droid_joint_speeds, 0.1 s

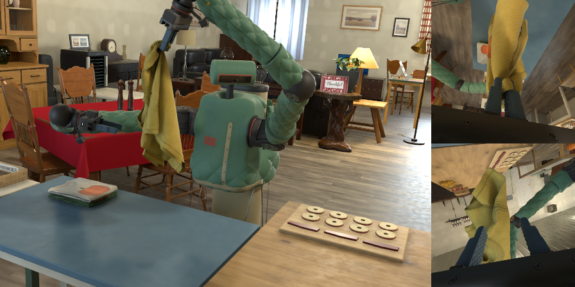R joints 87 50 -72 95 163 -70 -69, 752 -138 354, -35 92 -15, -94 -35 1, 54. L joints 125 27 -79 68 129 -104 -31, 761 66 661, 0 -42 -91, 100 -1 0, 7. Torso joints 515. Base. Camera 2071 892 746, -87 -41 -25, -44 90 6

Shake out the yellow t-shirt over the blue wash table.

[-0.01, 0.00, 0.01, 0.01, -0.01, 0.00, 0.01, 0.51, 0.01, 0.00, -0.01, 0.00, 0.01, 0.00, 0.00, 0.94, 0.093, 0.000, 0.000, 0.00]
